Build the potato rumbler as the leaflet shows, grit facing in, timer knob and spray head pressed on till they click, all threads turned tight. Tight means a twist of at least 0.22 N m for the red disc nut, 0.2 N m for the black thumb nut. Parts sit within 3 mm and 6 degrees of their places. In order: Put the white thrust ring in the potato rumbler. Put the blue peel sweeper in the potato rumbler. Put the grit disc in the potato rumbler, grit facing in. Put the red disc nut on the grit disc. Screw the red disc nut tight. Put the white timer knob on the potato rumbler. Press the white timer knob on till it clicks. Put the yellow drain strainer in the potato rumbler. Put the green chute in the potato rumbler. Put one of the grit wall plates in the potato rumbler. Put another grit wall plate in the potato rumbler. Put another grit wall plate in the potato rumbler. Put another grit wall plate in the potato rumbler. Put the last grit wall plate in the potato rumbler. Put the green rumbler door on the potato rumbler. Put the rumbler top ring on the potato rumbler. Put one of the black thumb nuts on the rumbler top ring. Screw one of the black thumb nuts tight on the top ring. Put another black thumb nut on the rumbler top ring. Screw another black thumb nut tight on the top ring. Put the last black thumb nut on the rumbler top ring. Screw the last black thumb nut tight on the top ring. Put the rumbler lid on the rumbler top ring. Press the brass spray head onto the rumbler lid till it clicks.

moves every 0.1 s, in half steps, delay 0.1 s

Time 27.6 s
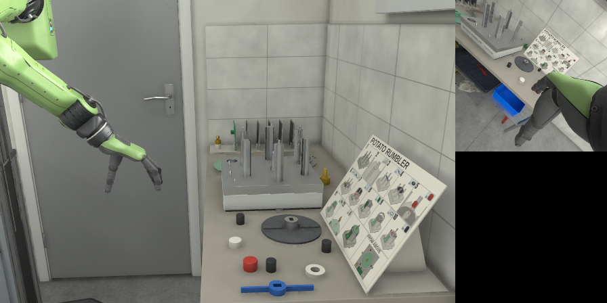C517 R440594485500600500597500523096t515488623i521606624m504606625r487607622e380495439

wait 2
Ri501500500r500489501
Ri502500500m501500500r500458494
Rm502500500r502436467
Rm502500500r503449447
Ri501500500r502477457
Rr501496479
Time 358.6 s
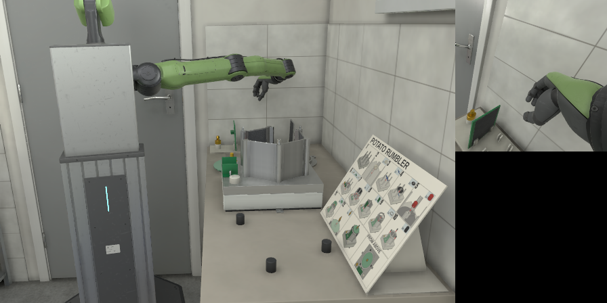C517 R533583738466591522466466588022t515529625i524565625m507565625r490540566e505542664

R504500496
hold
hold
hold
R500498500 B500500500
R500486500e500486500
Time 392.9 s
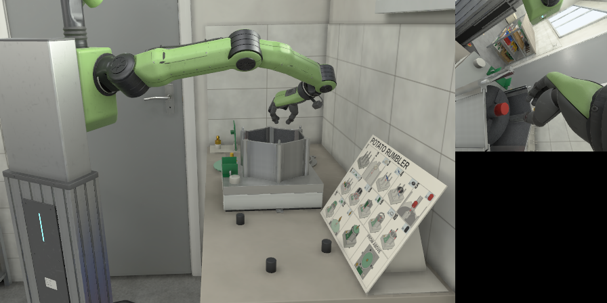C517 R545579600497584555404483521022t515528624i524565625m506565625r490540566e513517546

B547502563
R498500508 B553503573
B558504578
B560504580
R498500504 B560505580
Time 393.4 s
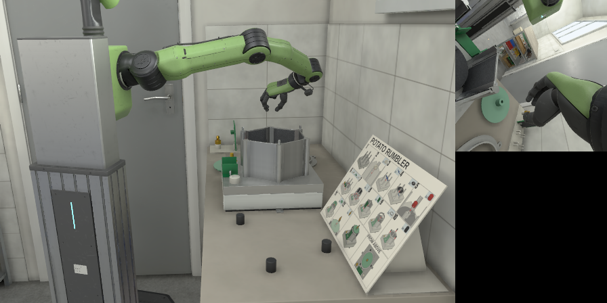C517 R539579663485584552401483499022t515528624i524565625m506565625r490540566e520517605

B558505577
B552504569
B545503558
R500496492 B537503548
B528502535
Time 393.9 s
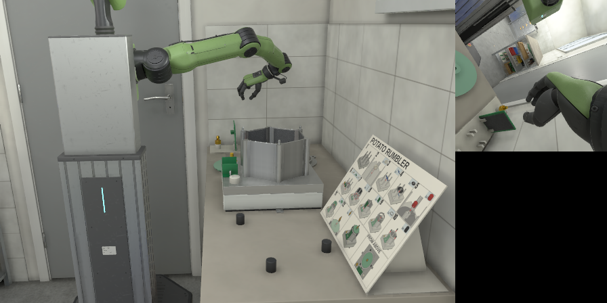C517 R516580724472584546405483474022t515528624i524565625m506565625r490540566e513517660

R502500496 B516501519
hold
R506496490
R504496492
hold
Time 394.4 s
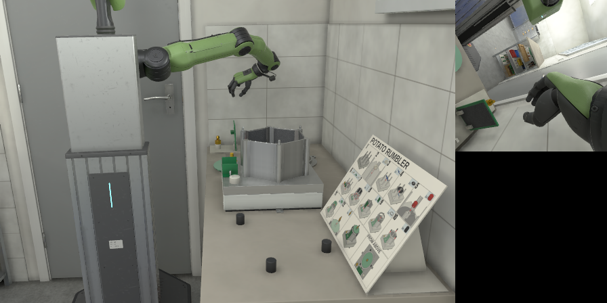C517 R510579735470584545406483470022t515528624i524565625m506565625r490540566e511517668

hold
hold
hold
hold
hold
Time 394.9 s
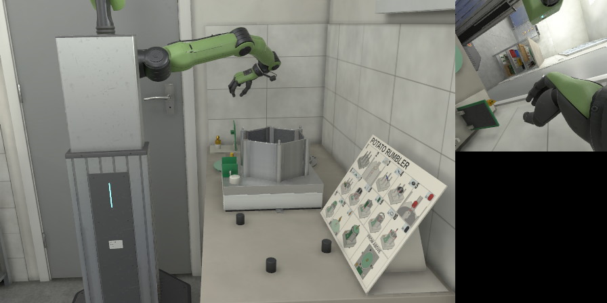C517 R510579735470584545406483470022t515528624i524565625m506565625r490540566e511517668

hold
R496522502500506500500
R492546504500512500500
R486576504500522500500
R482588506500526500500
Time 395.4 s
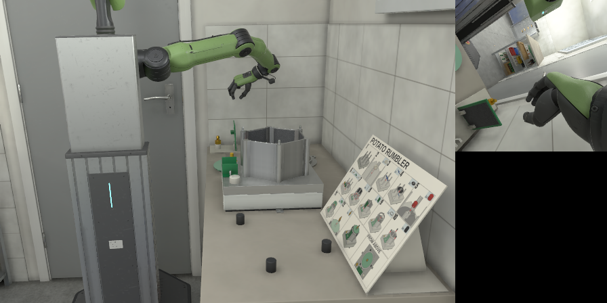C517 R509586736473584547405483475022t515528624i524565625m506565625r490540566e513521666

R480582502500526500500
R484558500500520500500
R492530500
R496510500
hold
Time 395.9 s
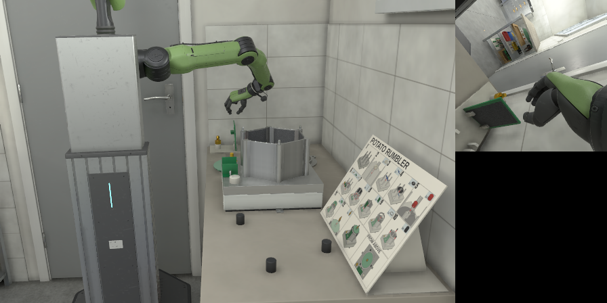C517 R506601736481584551402483491022t515528624i524565625m506565625r490540566e515526662

R500500500
hold
hold
R500504500
R500516500e500516500
R500526500e500526500
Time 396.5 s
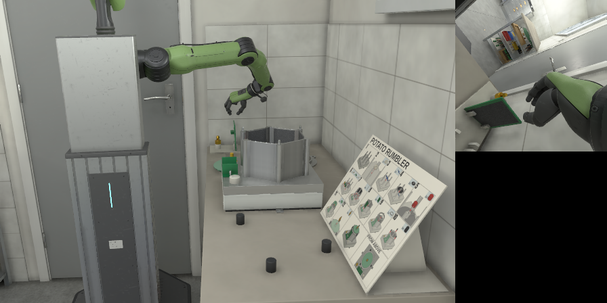C517 R506603736481584551402483491022t515528624i524565625m506565625r490540566e515528662

R500526502e500526498
R500516502
hold
hold
R498500498
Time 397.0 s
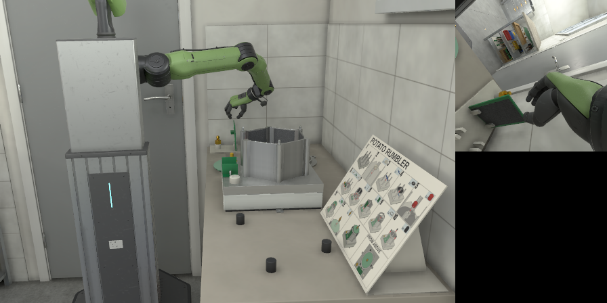C517 R506606737481584551402483491022t515528624i524565625m506565625r490540566e515531662

hold
hold
R500504500500502500500
R500512500502502498500
R498520500502504496500
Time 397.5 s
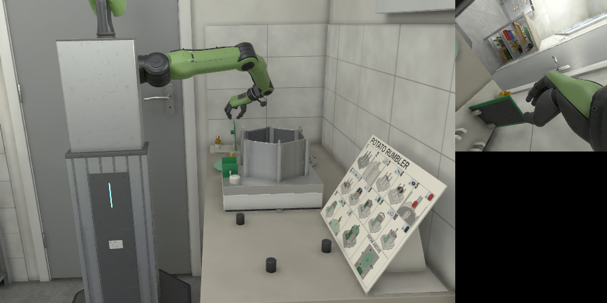C517 R506607736482584551402483492022t515528624i524565625m506565625r490540566e515532662

R498528500502504494500
R498532500504506494500
R498532500504506492500
R500526498502504494500
R500518498502504496500
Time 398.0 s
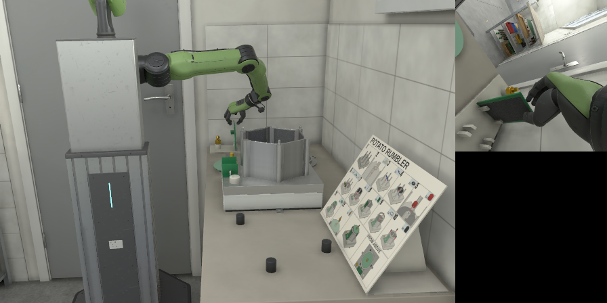C517 R506615736489584554401489496022t515528624i524565625m506565625r490540566e516534661

R498510500
R498504500
R500500500500500498500
R500500500t500502501i500499501m500497500
Rt500504501i500496501m500495500
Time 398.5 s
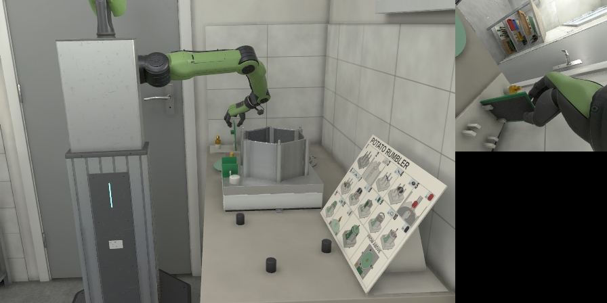C517 R506616736490583555400490497022t515528624i524565625m506565625r490540566e516534660

Rt500505500i500495500m500495500
Rt500506500i500493500m500495500
Rt500506500i500493500m500495500
R498498500500500500500i500494500m500495500
Rt500505500i500493500m500494500
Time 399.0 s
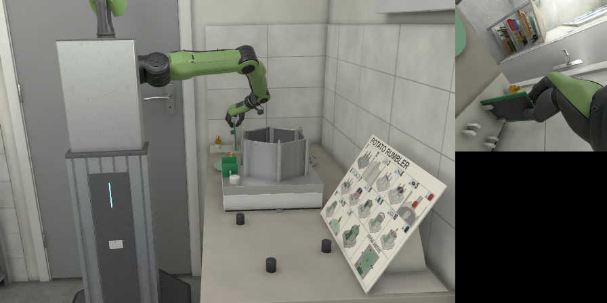C517 R506616736490583554400490497005t515536625i524556626m506557626r490540566e516534660

Rt500506500i500494500m500494500
R500500500t500507498i499496498m500497498
Rt504530486i496486493m499487492r500500498
Rt508547468i493477486m498478484r500500497
Rt510552459i492472483m497474481
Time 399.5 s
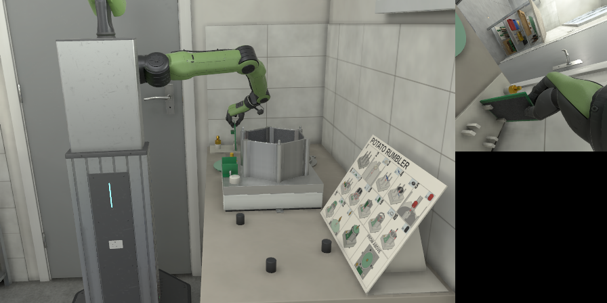C517 R506616737490583555400491497000t515539624i524553626m508554625r490540565e516534660

Ri492472483r500500497
Rt510551460i491470482m497472480r500500497
hold
Rr500500497
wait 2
R500492500r500501498e500492500
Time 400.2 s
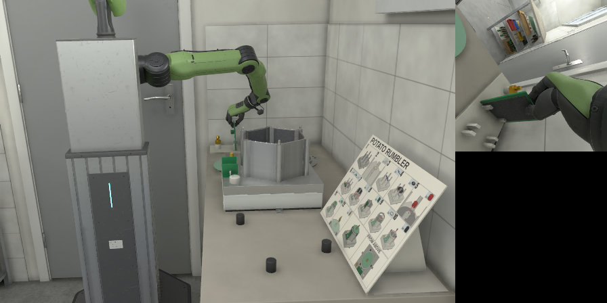C517 R506616736490583554401490497000t515541624i524553626m507554625r490540559e516534660

R500476500e500476500
R500460500e500462500
R498452498r500501498e500454500
R498454498e500454500
R498466498e500466500
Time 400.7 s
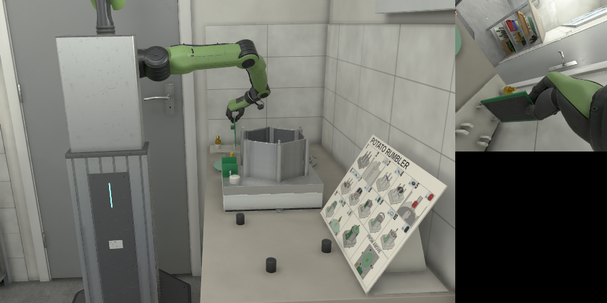C517 R506608737490583554401490497000t515541624i524553626m507554625r490542556e516525660

hold
R500498500
hold
hold
hold
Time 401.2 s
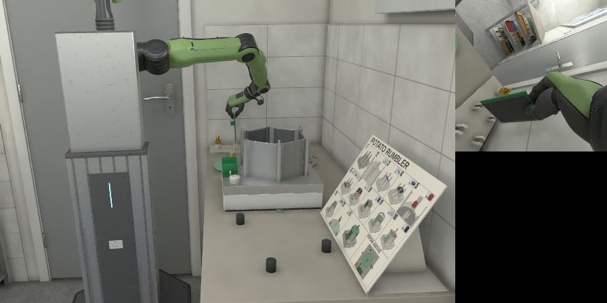C517 R506605736490583554401490497000t515541624i524553626m507554625r490542556e516523660

R486488498500490500500
R472478498500478500500
R454466495500464500500
R442456491498454502500
R438452487496450504500
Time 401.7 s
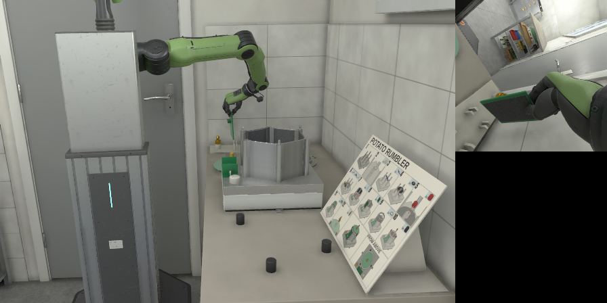C517 R499600735480583552403490478000t515541624i524553626m507554625r490542556e513517666

R442454483496452504500
R454462483496460504500
R466472486496470504500
R482484492498484502500
R494494496
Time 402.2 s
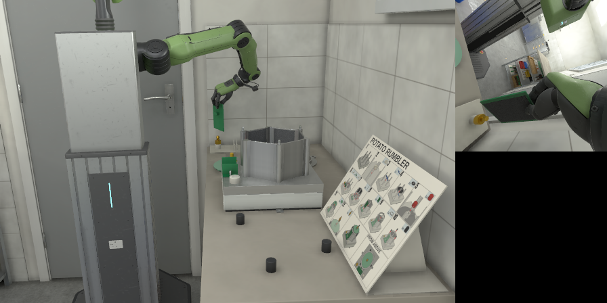C517 R486591731461584538417486446000t515541624i524553626m507554625r490542556e508510674

hold
hold
hold
R498492500e500494500
R498478500e500480500
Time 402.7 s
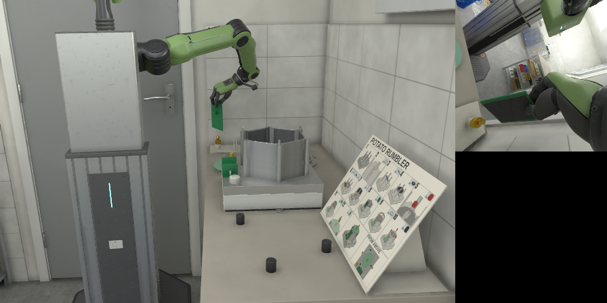C517 R486590731461584538417486446000t515541624i524553626m507554625r490542556e508509674

R500464500e500464500
R500452498e500456500
R498442498e500452500
R498440498e500450498
R500448498e500452500
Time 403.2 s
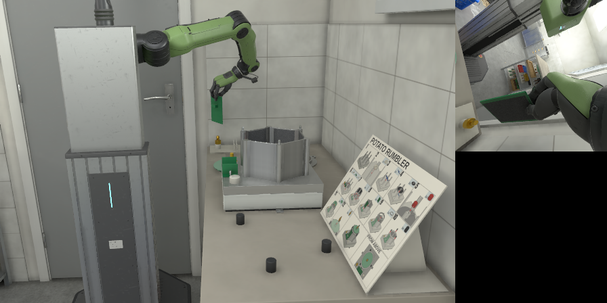C517 R485579731460584538417485446000t514541624i524553626m507554625r490542556e508498674

R500452498e500454500
R498452498e500454500
R498450498e500454500
R498452498e500454500
R500450498t513550461r500501500e500454500
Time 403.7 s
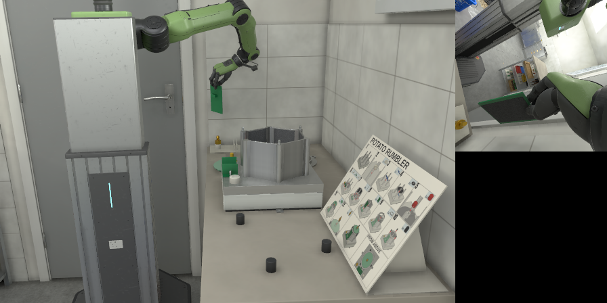C517 R485566731460584538417485446000t513541623i524553626m507554625r490542556e508485674

R500456498e500456500
R500468498e500460500
R498484498
hold
R500500500
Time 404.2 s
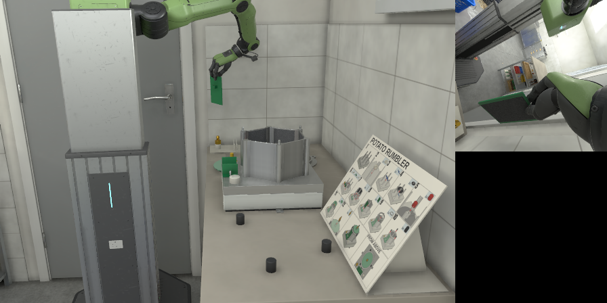C517 R485558731461584538417486446000t514541624i524553626m507554625r490543556e508478674

hold
hold
hold
B496500496
Ri491470481m497471479 B487500487
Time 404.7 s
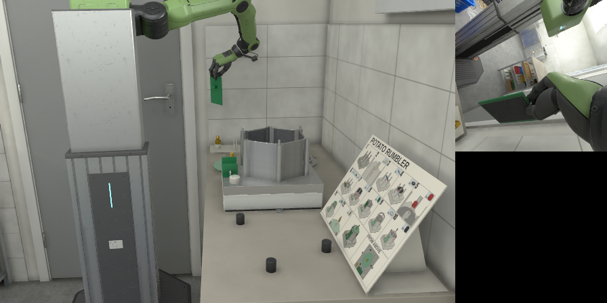C517 R486559731461584538417486446000t514541624i524553626m507554625r490543556e509478673

B474501475
B462501467
R504494486 B452501460
R500494490502500500500 B444502452
B437502442
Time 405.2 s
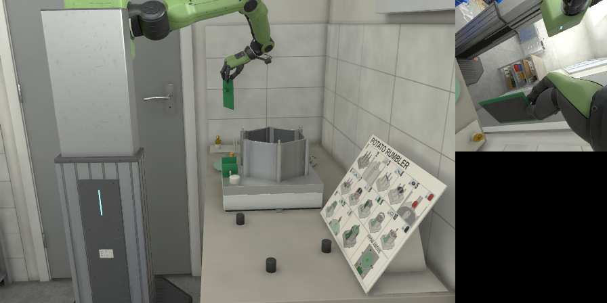C517 R501559700466584543411486457000t514541624i524553626m506554625r490543556e515478646

R498498498 B434503438
B433503435
B434503434
B438502438
B444502443
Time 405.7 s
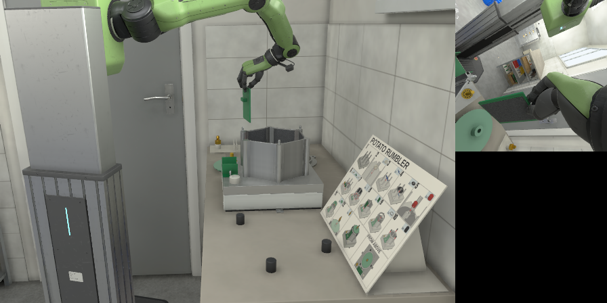C517 R518558631478583551403486482000t514541624i524553626m506554625r490543556e517478571

B451502449
B460501459
B472500472
B484500484
R498502512
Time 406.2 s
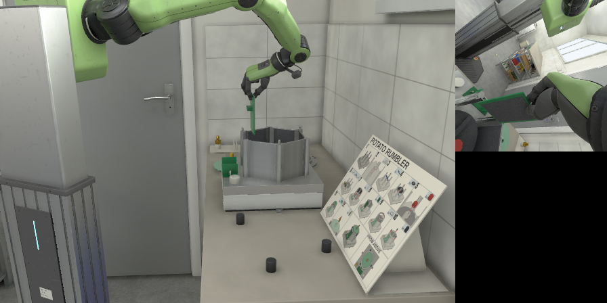C517 R520558597485583553401486494000t514541624i524553626m506554625r490543556e512478538

hold
Rt514550461i491469481
hold
hold
hold
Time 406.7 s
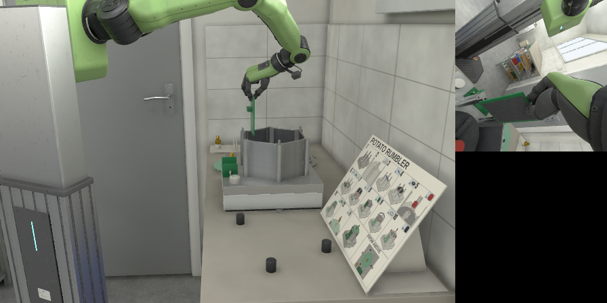C517 R520559597485584553401486495000t514541624i524553626m506554625r490543556e511478536

hold
hold
hold
hold
R490500504
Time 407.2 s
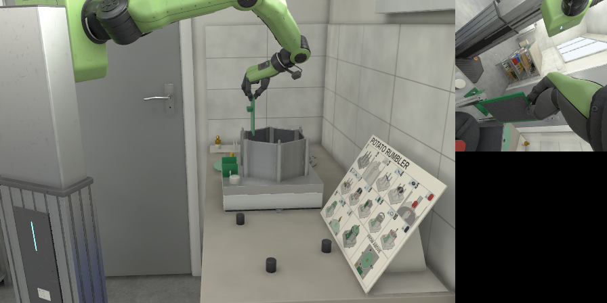C517 R520559597485584553401486495000t514541624i524553626m506554625r490543556e511478536

R480504510
R474506516
R472506516502500500500
R476504512
R482504506
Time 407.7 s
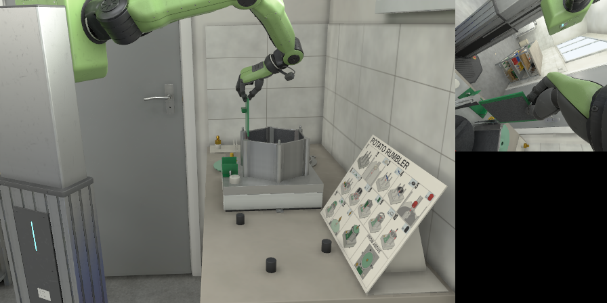C517 R515560600486583553401486495000t514541624i524553626m506554625r490543556e511477536

hold
R496500502
hold
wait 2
R500498502500502500500
hold
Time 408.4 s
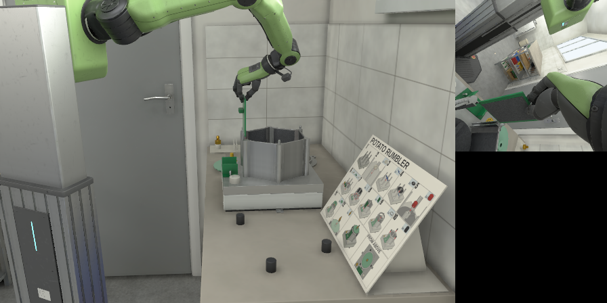C517 R513560600485583554401486495000t514541624i524553626m506554625r490543556e511477536

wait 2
R500500500
R502500500
R502500498500498498500
hold
R498500500500500500500
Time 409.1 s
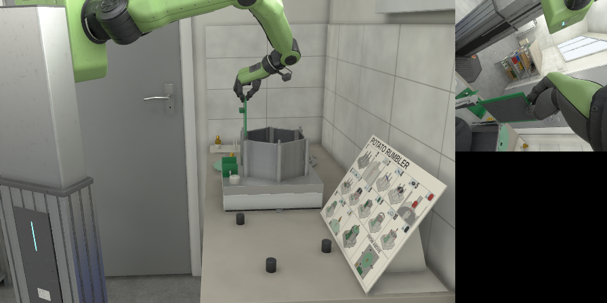C517 R513560600486583554401487495000t514541624i524553626m506554625r490543556e511477536

Rt514550461i491468480m497470478
hold
R500506500e500508500
R500518500e500518500
R500522500e500524500
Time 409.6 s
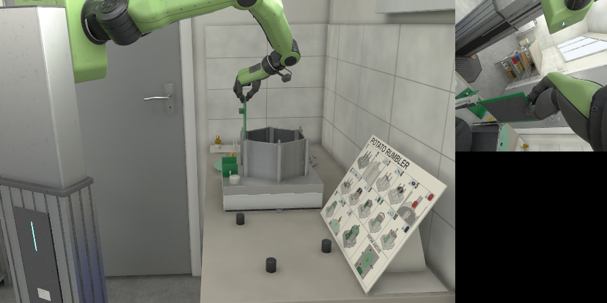C517 R513562600486583554401486495000t515541624i524553626m506554625r490543556e511479536

R500514502e500516500
hold
hold
hold
R500502498
R500494498e500492498
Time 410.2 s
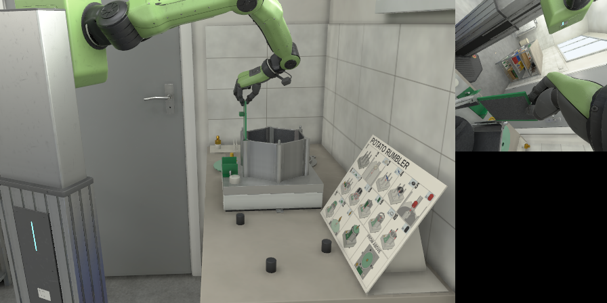C517 R513563601486583554401486495000t514541624i524553626m506554625r490543556e511480536

R500488498e500486498
R500488500e500486498
hold
hold
hold
R498500500504498500500
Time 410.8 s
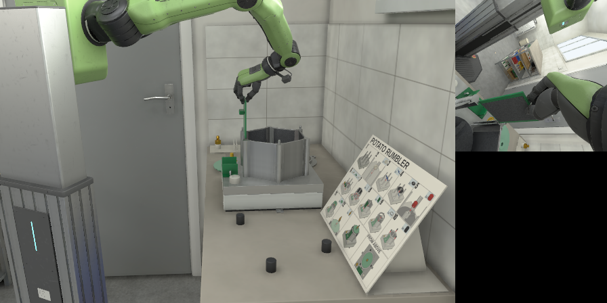C517 R513562600486583554401486495000t515541624i524553626m506554625r490543556e511478536

R496500498506498500500
hold
hold
hold
hold
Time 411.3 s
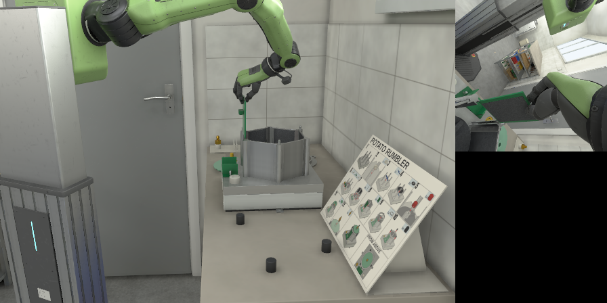C517 R513562600485582556401486494000t515541624i524553626m506554625r490543556e511479535

R500498498
hold
R500500498
hold
hold
hold
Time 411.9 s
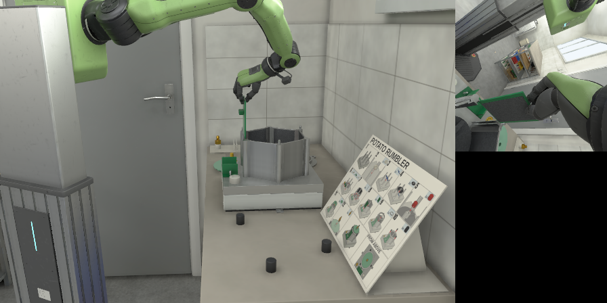C517 R513562600486582556401487494000t515541624i524553626m506554625r490543556e511478535

R500506500e500512500
R500516500e500522500
R500518502e500524500
R500516500e500516500
Rt511551460i492471482m497473481
hold
